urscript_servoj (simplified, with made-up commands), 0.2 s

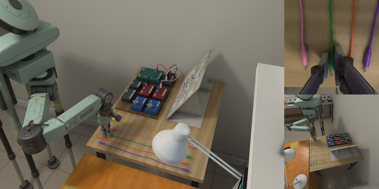R joints 53 94 -83 137 -82 92 71, 542 86 17, 0 0 -100, 22 -97 0, 9. Torso joints 581. Base. Camera 1243 -664 1059, -43 66 -61, 84 54 0
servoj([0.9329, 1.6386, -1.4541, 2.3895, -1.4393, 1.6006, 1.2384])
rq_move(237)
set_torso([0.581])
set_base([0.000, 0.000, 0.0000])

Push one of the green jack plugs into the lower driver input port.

servoj([0.9244, 1.6780, -1.3758, 2.3923, -1.3673, 1.6256, 1.2594])
rq_move(255)
